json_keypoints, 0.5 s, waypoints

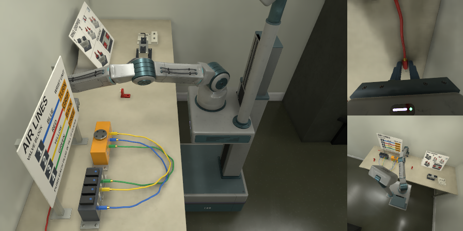R 765 117 16, 12 -19 -97, 99 10 11, 20. Base. Camera 309 1049 976, -4 -70 -71, -100 2 4
{"arm": {"points": [749.6, 139.2, 133.1, 745.0, 114.6, 14.1, 784.1, 118.6, 18.3]}, "base": [0.0, 0.0, 0.000]}

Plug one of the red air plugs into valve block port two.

{"arm": {"points": [749.6, 139.1, 133.2, 754.7, 115.5, 15.3, 774.5, 117.6, 17.4]}, "base": [-0.1, 0.0, 0.000]}
